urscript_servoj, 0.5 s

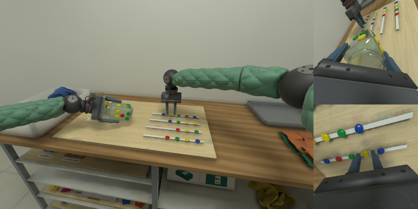R joints 104 4 -107 70 -73 81 -125, 868 178 845, 0 -3 -100, -14 99 -3, 31. L joints 109 89 -114 117 145 -29 72, 699 425 899, 55 -76 -34, -72 -22 -66, 100. Torso joints 474. Camera 149 35 1263, 85 27 -45, 31 -95 0
servoj([1.8073, 0.0648, -1.8728, 1.2207, -1.2675, 1.4116, -2.1900]) # right
rq_move(183) # right
servoj([1.8990, 1.5448, -1.9931, 2.0406, 2.5265, -0.5048, 1.2574]) # left
rq_move(24) # left
set_torso([0.474])

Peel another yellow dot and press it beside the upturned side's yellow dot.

servoj([1.7998, 0.0644, -1.8801, 1.2240, -1.2796, 1.4040, -2.1868]) # right
rq_move(254) # right
servoj([1.8986, 1.5445, -1.9927, 2.0405, 2.5323, -0.5035, 1.2524]) # left
rq_move(47) # left
